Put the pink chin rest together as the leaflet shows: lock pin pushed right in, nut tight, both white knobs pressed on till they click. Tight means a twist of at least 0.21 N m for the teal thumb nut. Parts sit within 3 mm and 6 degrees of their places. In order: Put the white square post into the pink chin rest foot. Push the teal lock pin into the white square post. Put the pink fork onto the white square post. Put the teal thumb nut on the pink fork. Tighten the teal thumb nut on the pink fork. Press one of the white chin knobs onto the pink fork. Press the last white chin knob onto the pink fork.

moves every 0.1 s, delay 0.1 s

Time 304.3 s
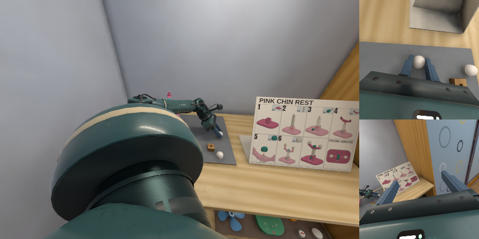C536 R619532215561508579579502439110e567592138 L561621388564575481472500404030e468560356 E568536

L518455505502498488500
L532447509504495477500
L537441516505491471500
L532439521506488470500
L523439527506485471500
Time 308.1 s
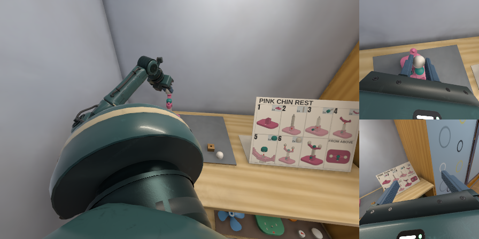C536 R619532215561508579579502439110e567593138 L490571421531574559589500454030e434564334 E568536

L500502518e504492508
L500503512e500491504
L499505507e498493501
L500506504500500499500e498497499
L500507502
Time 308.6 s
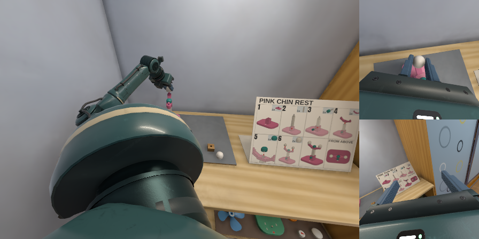C536 R619532215561508579579502439110e567592138 L490572430531574559589500454030e436560338 E568536

L500507500
hold
hold
hold
L500503500
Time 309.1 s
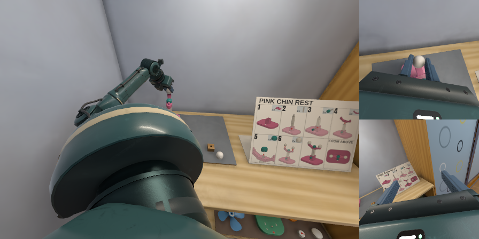C536 R619532215561508579579502439110e567593138 L490575430531574559589499454030e436560337 E568536

L500507500
L500509500
L500508500
L500509499
L499511499
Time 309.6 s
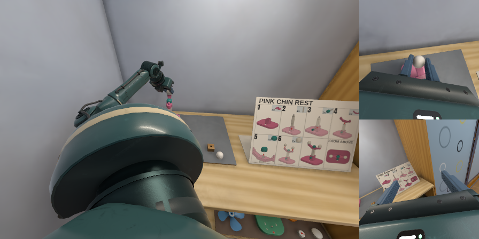C536 R619532215561507579579502439110e567593138 L490577431532573560589500454030e435561337 E568536

hold
hold
L500506500
L500502500
L500499500
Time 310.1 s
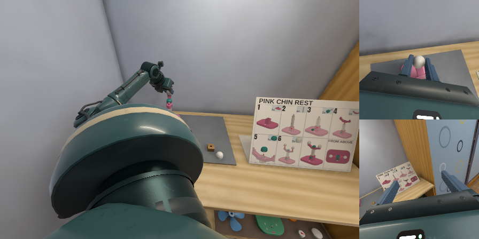C536 R619532215561507579579502439110e567593138 L490577430532573560589500454030e435561336 E568536

L500497500
hold
hold
hold
L500500500500500500518
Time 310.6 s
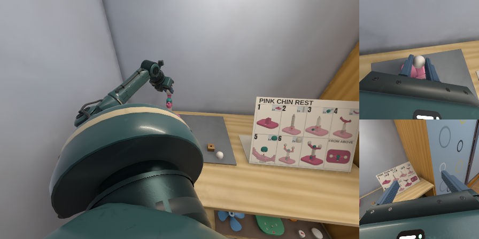C536 R619532215561508579579502439110e567592138 L490576430531574559589499454030e436561337 E568536

hold
L500501500
hold
hold
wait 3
L496490492
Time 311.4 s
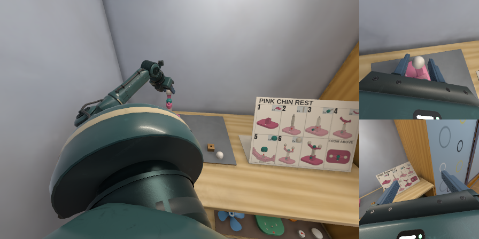C536 R619532215561508579579502439110e567593138 L490577430531574559589499454048e436561337 E568536

L494480482e496506493
L501474467498498496500e497513491
L515476456494495491500
L531486450486489482500
L543496448478484473506
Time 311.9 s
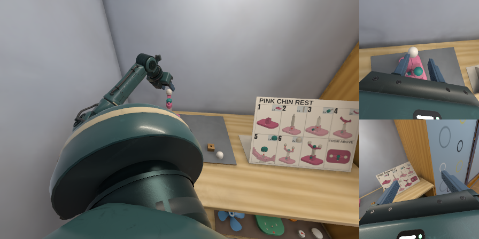C536 R619532215561508579579502439110e567592138 L491567418534574558590493457048e434564333 E568536

L548506449470480470500
L548512449465478470500
L547519448461476474500
L545526450458476478500e507512498
L543531452456476483500
